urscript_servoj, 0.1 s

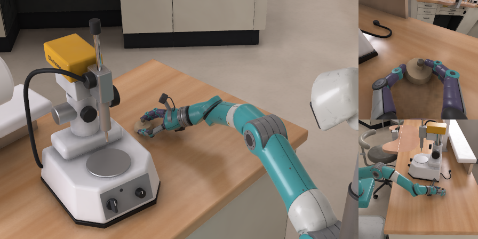R joints 21 57 58 70 51 -36, 731 -87 18, 82 42 -38, 50 -85 14, 39, tips 0 -29 122, 10 18 122, -10 31 123. Torso joints 440. Camera -337 886 1048, 56 -59 -58, -73 -68 -1
servoj([0.3619, 0.9951, 1.0179, 1.2296, 0.8875, -0.6352])
rq_move(160)
set_thumb([0.000, -0.029, 0.122])
set_index([0.010, 0.018, 0.122])
set_middle([-0.010, 0.031, 0.123])
set_torso([0.440])

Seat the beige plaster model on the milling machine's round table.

servoj([0.3632, 0.9591, 1.0431, 1.2071, 0.9089, -0.6298])
rq_move(196)
set_thumb([0.000, -0.019, 0.120])
set_index([0.010, 0.018, 0.121])
set_middle([-0.010, 0.016, 0.120])
